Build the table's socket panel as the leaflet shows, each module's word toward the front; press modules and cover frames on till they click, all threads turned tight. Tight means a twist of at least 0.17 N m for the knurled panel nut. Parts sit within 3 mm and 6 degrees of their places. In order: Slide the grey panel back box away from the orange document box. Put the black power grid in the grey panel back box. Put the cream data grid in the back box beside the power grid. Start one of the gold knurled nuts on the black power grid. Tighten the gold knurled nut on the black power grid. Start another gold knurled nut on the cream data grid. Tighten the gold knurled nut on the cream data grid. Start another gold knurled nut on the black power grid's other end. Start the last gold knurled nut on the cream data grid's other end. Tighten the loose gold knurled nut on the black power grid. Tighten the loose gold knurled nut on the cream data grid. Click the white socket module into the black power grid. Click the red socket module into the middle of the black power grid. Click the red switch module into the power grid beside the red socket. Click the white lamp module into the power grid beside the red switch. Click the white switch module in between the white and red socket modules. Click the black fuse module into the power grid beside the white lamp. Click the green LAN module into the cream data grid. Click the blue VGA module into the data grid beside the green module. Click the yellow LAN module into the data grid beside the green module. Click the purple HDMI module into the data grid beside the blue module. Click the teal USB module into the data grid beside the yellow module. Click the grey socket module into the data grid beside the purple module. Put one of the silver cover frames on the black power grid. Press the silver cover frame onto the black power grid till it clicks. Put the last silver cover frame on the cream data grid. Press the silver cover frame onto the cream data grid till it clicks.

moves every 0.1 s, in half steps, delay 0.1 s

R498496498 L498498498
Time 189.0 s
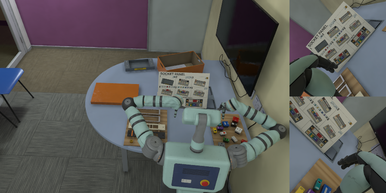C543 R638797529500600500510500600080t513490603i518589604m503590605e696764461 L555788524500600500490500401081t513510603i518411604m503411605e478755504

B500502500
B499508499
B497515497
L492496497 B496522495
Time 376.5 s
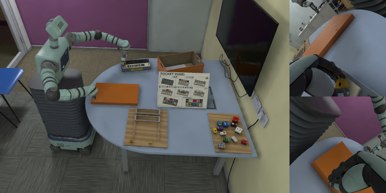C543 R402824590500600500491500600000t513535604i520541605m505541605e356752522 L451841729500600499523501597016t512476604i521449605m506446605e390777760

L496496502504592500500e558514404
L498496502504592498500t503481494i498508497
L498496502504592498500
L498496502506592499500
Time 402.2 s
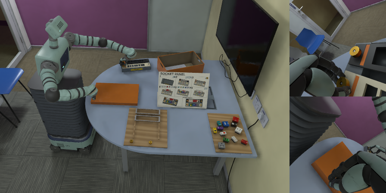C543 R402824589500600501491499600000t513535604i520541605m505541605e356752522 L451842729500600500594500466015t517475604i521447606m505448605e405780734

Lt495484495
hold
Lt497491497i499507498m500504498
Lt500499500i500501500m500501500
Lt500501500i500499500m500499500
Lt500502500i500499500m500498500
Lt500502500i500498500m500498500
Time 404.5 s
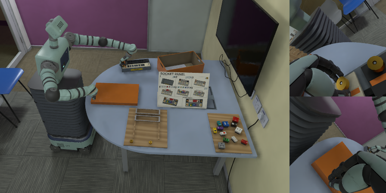C543 R402824589500600500491500600000t513535604i520541605m505541605e356752522 L452841729501600501591499542025t513479604i520442605m505442605e404779735

Lt500497500i500504500m500504500
Lt500499500i500499500m500504500
Lt500501500i500499500m501500500
Lt501488497i499506499m500505498
Lt502475491i499513496m500511495
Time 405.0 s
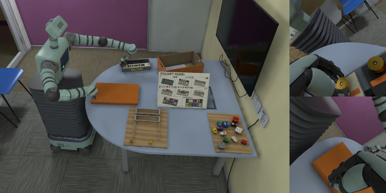C543 R402824589500600500491499600000t513535604i520541605m505541605e356752522 L451841729501600501591499542020t513477604i520444605m505445605e404779736

L496496500500504500500t501481494i499509498m499509497
L496496500500516500500t501481493i499509497m499509496
L496496500500528500500t502478491i498510496m499511495
L496496500500540500500t502474489i498513495m500512494
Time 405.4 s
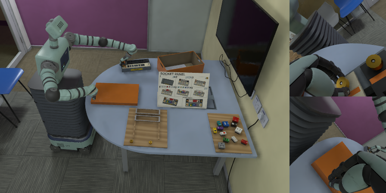C543 R402824590500600500491500600000t513535604i520541605m505541605e356752522 L452841729500600500594499534017t514475604i520446605m505446605e405779734

L496496500500548500500t501472487i498515495m500514494
L496496500500552500500t500470486i498516494m500514493
L496496502500552500500t499468484i498518494m500515493e502496498
L496496502500552500500t497469484i498518493
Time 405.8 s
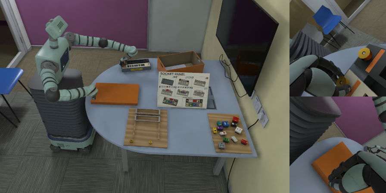C543 R402824589500600501491499600000t513535604i520541605m505541605e356752522 L452842729500600500600500498014t519473603i520445605m504448604e406779731

L496496504502546500500t495469484
L496496504500536500500
L498494504500524500500
L498494504500512498500t492469484m499513493
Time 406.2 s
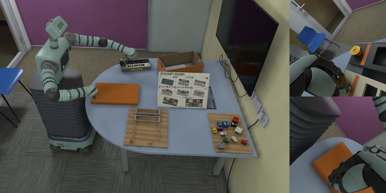C543 R402824589500600501491499600000t513535604i520541605m505541605e355752522 L451842729500600500595500468014t521473603i520445605m505449604e405779734

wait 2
Lt491469484
Lt496482494i499510497m501508497
Lt500498500i500501500m500501500
Lt500501500i500499500m500499500
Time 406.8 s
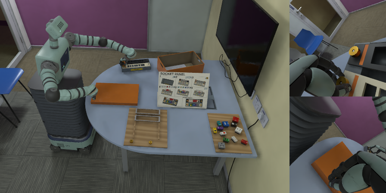C543 R402824589500600501491499600000t513535604i520541605m505541605e356752522 L452842729501600500594500466014t520473603i520445605m503449604e405779735

Lt500501500i500499500m500498500
Lt499501499i500498499m500498499
Lt499502500i500498500m500498500
Lt497508500i500493500m501493500
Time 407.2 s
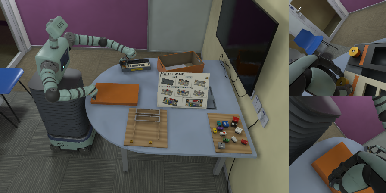C543 R402824589500600500491500600000t513535604i520541605m505541605e356752522 L452841729501600500594500465020t521476604i520442605m503445604e405779735

Lt494508501i500495501m501491501
Li500498500m502493500
Lt495502500m501498500
L496498500500492500500m501500500
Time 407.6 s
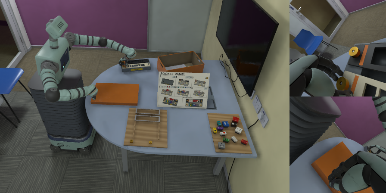C543 R402824589500600501491499600000t513535604i520541605m505541605e356752522 L452841729501600500594499465033t515483604i520438605m505437605e405779735

L496498500500476500500t498500500
L496496500500456500500
L496496500500434500500
L498496500500430500500
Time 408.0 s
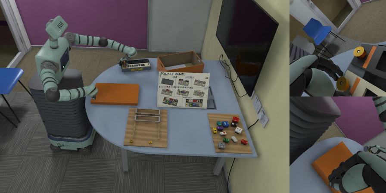C543 R402824589500600500491499600000t513535604i520541605m505541605e356752522 L452841729500600501600500497033t513483604i520438605m505438605e406778732

L496496500498442500500
L496496502498462500500t500495500i500505500m500504500
L494496501500482500500
Li500505500m500504500
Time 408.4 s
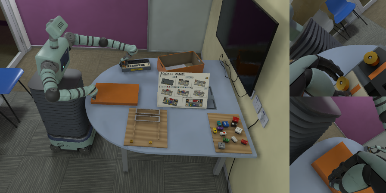C543 R402824589500600500491500600000t513535604i520541605m505541605e356752522 L452841729500600500596500527029t513481604i520441605m505440605e406778732

Lt499496500i500505500m500504500
Lt499496500i500505500m500504500
Lt500496500i499500500m500504500
Lt500501500m500504500
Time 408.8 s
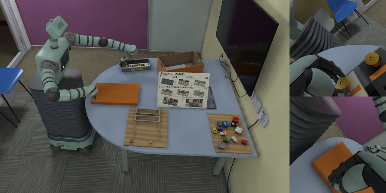C543 R402824589500600500491499600000t513535604i520541605m505541605e356752522 L451841729500600500596500528020t513477605i521445606m505445605e405778733

Lm500504501
Lt501487496i499508498m500504498
Lt502475491i499514496m499510495
L496498502500504498500
L496496500500514498500t503474489i498514495m500510495
L496496500500524500500t503475490i497514495
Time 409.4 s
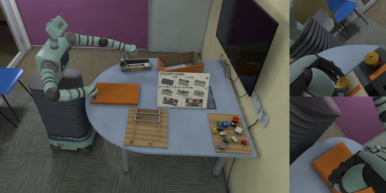C543 R402824589500600500491499600000t513535604i520541605m505541605e356752522 L452842729500600500597499525016t513475604i521445605m504448604e405778733

L496496500500532500500t503473489i497515495m500511495
L496496502500538500500t502470486i497518493m500512494
L496496502500542500500t501467483i497520492m500513493
L496496504500542500500t500466483i497521492m500514493
